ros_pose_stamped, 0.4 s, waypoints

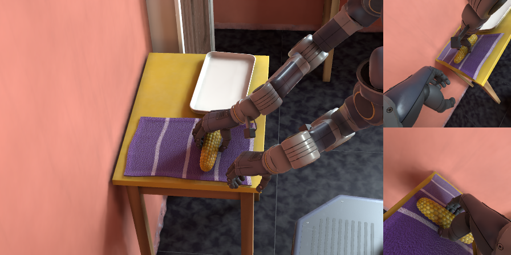R 505 72 768, 21 1 -98, 98 7 21, 45, tips 16 15 125, 21 75 126, 4 75 126, -13 76 122, -27 73 109. L 363 259 848, 9 1 -100, -93 36 -8, 36, tips 15 -21 124, 21 -72 125, 4 -72 125, -12 -73 122, -28 -75 109. Base. Camera 224 1228 2008, 20 -69 -70, -97 -21 -7
right_pose: {position: {x: 0.5052, y: 0.0722, z: 0.7680}, orientation: {x: 0.678, y: 0.728, z: 0.075, w: 0.073}}
right_gripper: {position: 0.0451}
right_thumb: {thumb_x: 0.0155, thumb_y: 0.0151, thumb_z: 0.1248}
right_index: {index_x: 0.0210, index_y: 0.0751, index_z: 0.1259}
right_middle: {middle_x: 0.0040, middle_y: 0.0753, middle_z: 0.1258}
right_ring: {ring_x: -0.0126, ring_y: 0.0755, ring_z: 0.1216}
right_little: {little_x: -0.0273, little_y: 0.0725, little_z: 0.1093}
left_pose: {position: {x: 0.3629, y: 0.2587, z: 0.8483}, orientation: {x: -0.565, y: 0.824, z: -0.022, w: 0.038}}
left_gripper: {position: 0.0360}
left_thumb: {thumb_x: 0.0150, thumb_y: -0.0214, thumb_z: 0.1243}
left_index: {index_x: 0.0210, index_y: -0.0724, index_z: 0.1252}
left_middle: {middle_x: 0.0042, middle_y: -0.0725, middle_z: 0.1252}
left_ring: {ring_x: -0.0124, ring_y: -0.0728, ring_z: 0.1217}
left_little: {little_x: -0.0279, little_y: -0.0751, little_z: 0.1089}
base: {forward: 0.0000, left: 0.0000, turn_left: 0.000}

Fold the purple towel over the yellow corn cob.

right_pose: {position: {x: 0.5050, y: 0.0722, z: 0.7679}, orientation: {x: 0.678, y: 0.728, z: 0.076, w: 0.073}}
right_gripper: {position: 0.0629}
right_thumb: {thumb_x: 0.0155, thumb_y: 0.0078, thumb_z: 0.1238}
right_index: {index_x: 0.0210, index_y: 0.0861, index_z: 0.1249}
right_middle: {middle_x: 0.0040, middle_y: 0.0863, middle_z: 0.1248}
right_ring: {ring_x: -0.0126, ring_y: 0.0855, ring_z: 0.1216}
right_little: {little_x: -0.0272, little_y: 0.0855, little_z: 0.1093}
left_pose: {position: {x: 0.3628, y: 0.2589, z: 0.8484}, orientation: {x: -0.565, y: 0.824, z: -0.021, w: 0.038}}
left_gripper: {position: 0.0358}
left_thumb: {thumb_x: 0.0151, thumb_y: -0.0215, thumb_z: 0.1244}
left_index: {index_x: 0.0209, index_y: -0.0719, index_z: 0.1257}
left_middle: {middle_x: 0.0041, middle_y: -0.0733, middle_z: 0.1253}
left_ring: {ring_x: -0.0125, ring_y: -0.0735, ring_z: 0.1216}
left_little: {little_x: -0.0280, little_y: -0.0754, little_z: 0.1087}
base: {forward: -0.0007, left: -0.0001, turn_left: 0.000}
